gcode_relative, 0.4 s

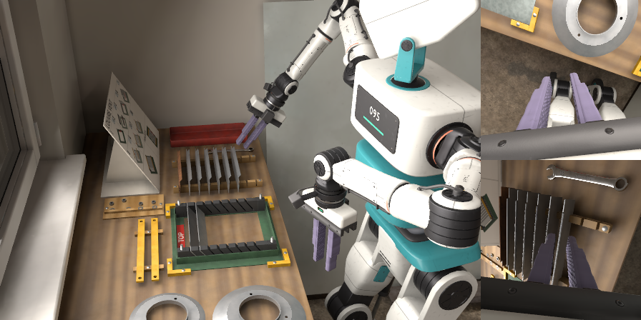R 289 -601 94, 56 -10 -82, -81 15 -57, 20. L 341 180 218, -1 0 -100, 30 -95 0, 31. Base. Camera 837 1142 1135, -25 -82 -52, -95 30 -1

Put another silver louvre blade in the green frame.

T1 G91 G1 X5.8 Y10.1 Z-5.5 A0.0 B-0.8 C0.0 S19.5
